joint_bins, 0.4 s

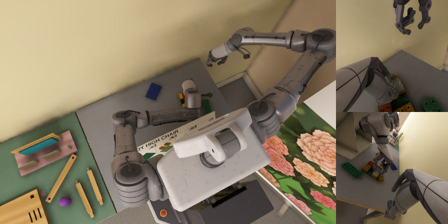R joints 54 86 -81 110 122 -36 -66, 497 -387 135, 1 0 -100, 23 97 0, 15, tips 16 29 122, 18 73 123, 7 47 80, -11 43 71. L joints 49 2 -93 93 6 -78 106, 443 -231 46, -2 -21 -98, -98 18 -1, 14, tips 15 -29 133, 16 -70 135, 7 -48 68, -12 -47 60. Torso joints 814. Base. Camera 16 186 1335, 28 -18 -94, -45 -89 4

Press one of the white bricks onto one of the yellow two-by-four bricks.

128 129 127 130 127 129 129 35 128 128 128 128 128 128 128 128 128 128 128 128 129 129 130 135 129 123 127 39 125 152 137 124 103 138 128 128 128 128 128 128 128 128 128 128
